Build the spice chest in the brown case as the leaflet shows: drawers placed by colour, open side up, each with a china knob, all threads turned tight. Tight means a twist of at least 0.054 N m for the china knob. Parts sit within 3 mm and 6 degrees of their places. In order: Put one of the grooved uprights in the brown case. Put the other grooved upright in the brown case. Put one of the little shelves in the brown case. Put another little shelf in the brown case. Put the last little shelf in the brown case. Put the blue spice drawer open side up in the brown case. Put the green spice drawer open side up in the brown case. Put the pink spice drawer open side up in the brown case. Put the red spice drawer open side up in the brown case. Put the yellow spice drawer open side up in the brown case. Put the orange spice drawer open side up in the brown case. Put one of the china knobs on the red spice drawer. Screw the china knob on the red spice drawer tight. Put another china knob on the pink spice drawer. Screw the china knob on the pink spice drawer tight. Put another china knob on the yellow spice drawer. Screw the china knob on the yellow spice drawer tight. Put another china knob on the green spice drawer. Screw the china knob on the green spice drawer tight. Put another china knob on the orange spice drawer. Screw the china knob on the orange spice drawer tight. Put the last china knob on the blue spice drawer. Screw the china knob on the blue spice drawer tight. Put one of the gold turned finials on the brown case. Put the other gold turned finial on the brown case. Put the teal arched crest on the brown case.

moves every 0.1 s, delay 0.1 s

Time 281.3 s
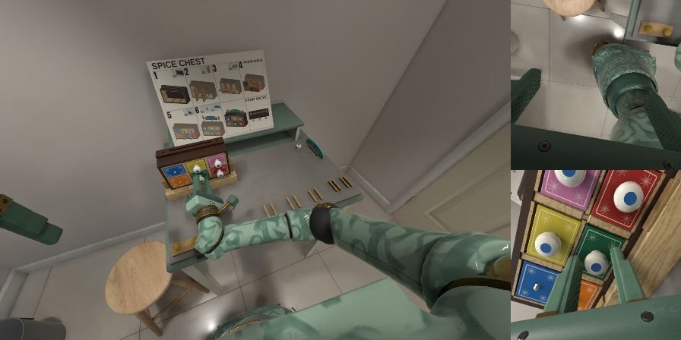C548 R454612342465501594563575523031e544597296 L419558269500600500596500526110e368515219 E484548

R500499500519500449500
R500499500519500449500
R500500499519500449500e492482514
R500499500519500449500
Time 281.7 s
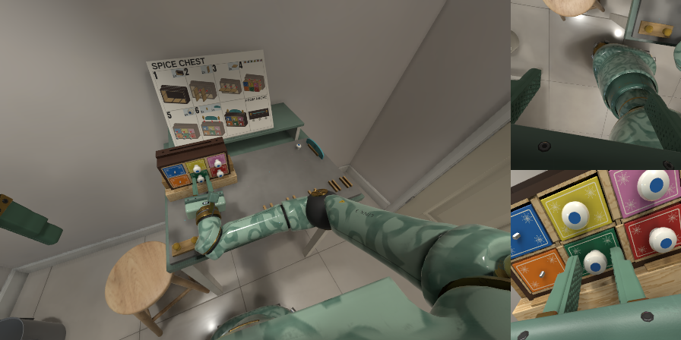C548 R454612342465501594594503535031e542591301 L419558269500600500596500526110e368515219 E484548

R500499500519500449500
R500500500518500449500
R500500500518500449500e489480511
R500499499519500448500
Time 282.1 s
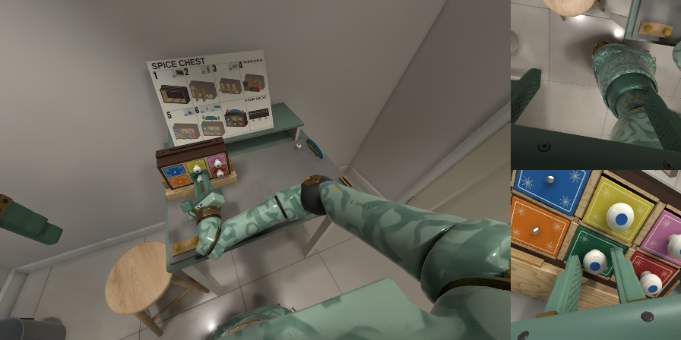C548 R454612342465501594567430525031e538584307 L419558269500600500596500526110e368515219 E484548

R500499499519500449500
R500500500519500449500e486479507
R499499500519500449500
R500499500518500450500
